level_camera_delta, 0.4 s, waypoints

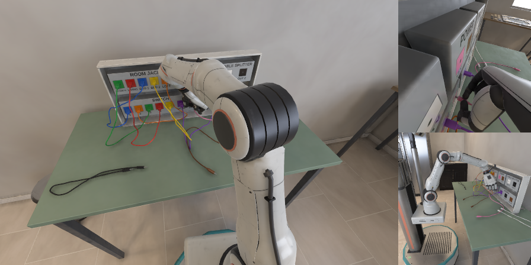R -27 494 691, -25 90 35, 96 20 17, 0, tips 24 53 155, 26 78 157, 9 65 88, -14 62 79, -31 60 72. Base. Camera 583, 0 70 72, 100 0 0

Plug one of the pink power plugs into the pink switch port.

R501498501500500500500t505519491i503481488m500500498r499501497l500500498 B500500500
